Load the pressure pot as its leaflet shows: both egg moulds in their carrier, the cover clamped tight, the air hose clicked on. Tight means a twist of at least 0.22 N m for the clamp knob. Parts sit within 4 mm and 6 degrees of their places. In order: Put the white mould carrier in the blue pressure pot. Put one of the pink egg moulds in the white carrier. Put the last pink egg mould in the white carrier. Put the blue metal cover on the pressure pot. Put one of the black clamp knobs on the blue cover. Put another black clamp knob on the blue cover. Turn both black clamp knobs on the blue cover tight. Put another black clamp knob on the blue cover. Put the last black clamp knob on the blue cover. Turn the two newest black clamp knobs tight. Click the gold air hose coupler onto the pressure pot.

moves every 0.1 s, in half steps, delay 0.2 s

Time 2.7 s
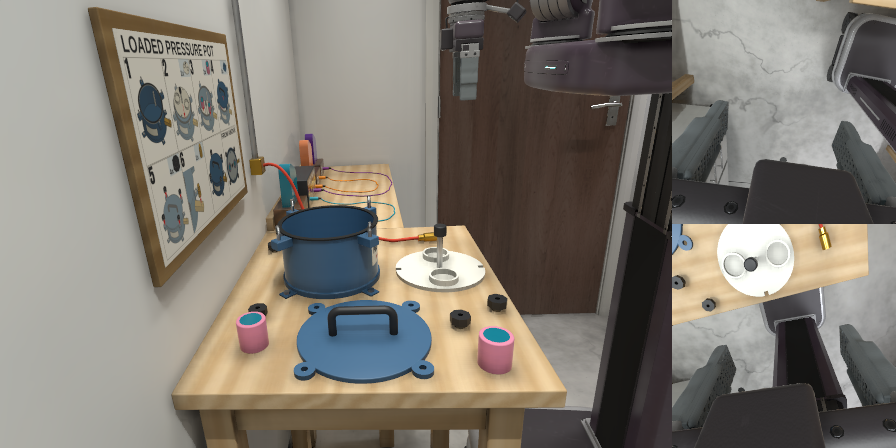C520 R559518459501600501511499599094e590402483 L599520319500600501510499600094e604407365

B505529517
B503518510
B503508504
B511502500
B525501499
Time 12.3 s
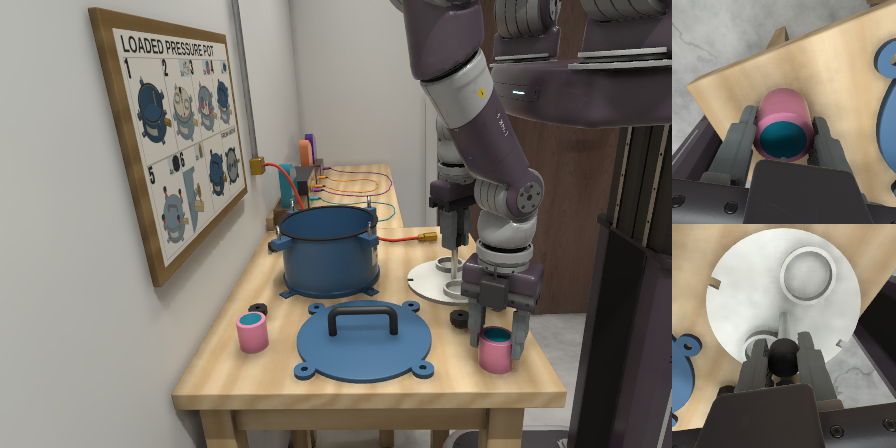C520 R552586444500600500584500555025e548459439 L551599380500600500418500557046e525477371

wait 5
R502464502
R502426502
R500402502
R496394504
R486408505
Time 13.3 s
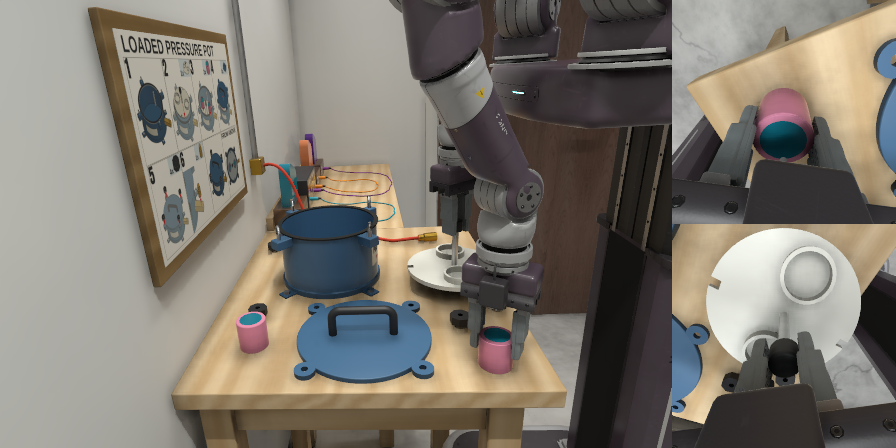C520 R552573444500600500584500555025e551446443 L551599380500600500418500557046e525477371

R480430507
R476440505
R474444506
R475456510
R473466512
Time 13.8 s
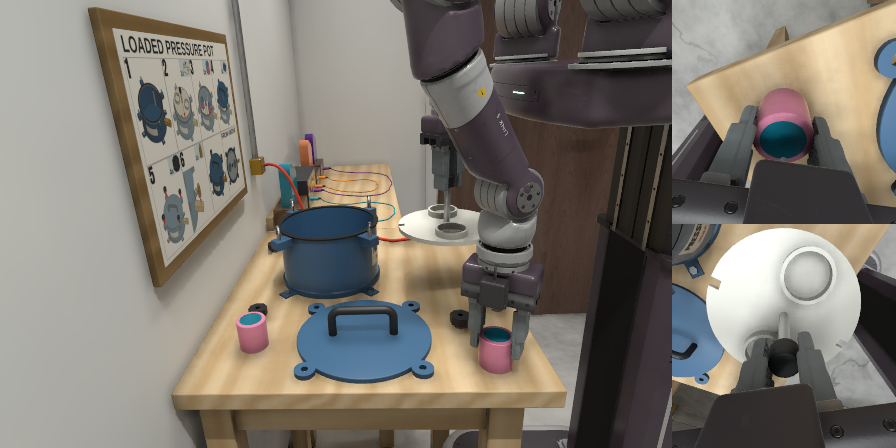C520 R547553445501600500584499555025e555427453 L551599380500600500418500557046e525477370

R471470510
R471470510
R467468512
R443460517
R417454525
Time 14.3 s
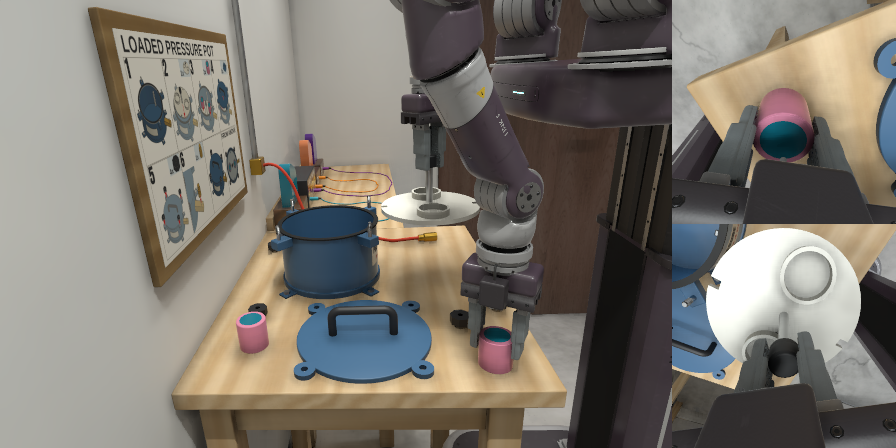C520 R538545447501600500584499555025e555421460 L551599380500600500418500557046e525477370

R404452530500498502500
R400456532
R400458530
R400462530
R400486530
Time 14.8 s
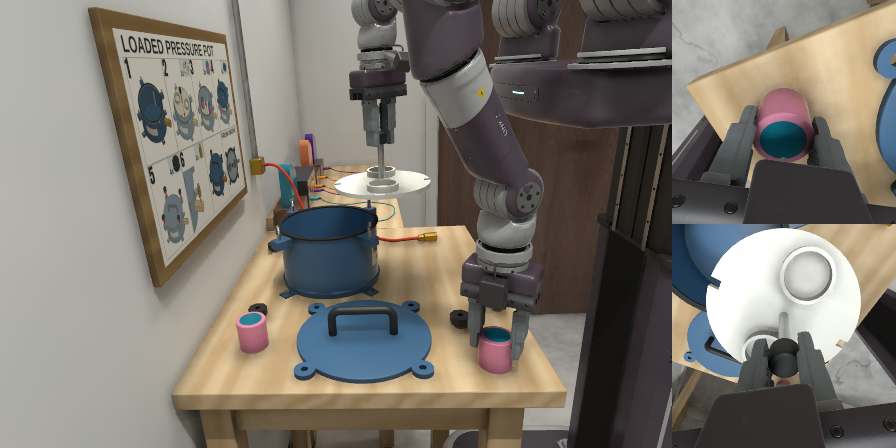C520 R513534455502600500583499555025e550419470 L551599380500600500418500557046e525477370

R403516528
R429558520e430554500 Le500500498
R459586512e434562494
R482594507
R496572502
